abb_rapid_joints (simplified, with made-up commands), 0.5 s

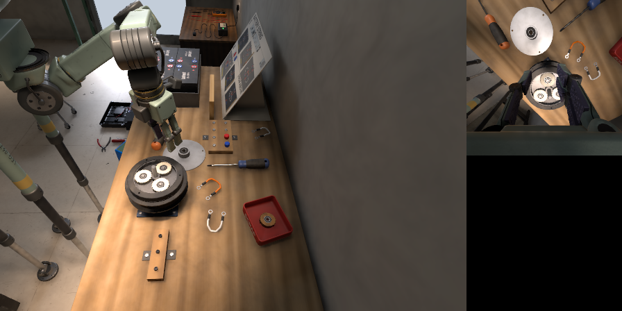R joints -18 117 73 100 66 106 -132, 598 -264 177, 10 9 -99, 70 -71 0, 46. Torso joints 596. Camera 649 -766 636, 18 66 -73, 98 -19 7
MoveAbsJ [-17.7,117.3,72.9,99.7,65.7,105.5,-132.1], v10, fine, tool0;
g_MoveTo 45.9;
Set_torso [595.6];

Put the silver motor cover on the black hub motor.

MoveAbsJ [-28.1,110.6,67.1,113.4,78.3,104.4,-99.6], v150, fine, tool0;
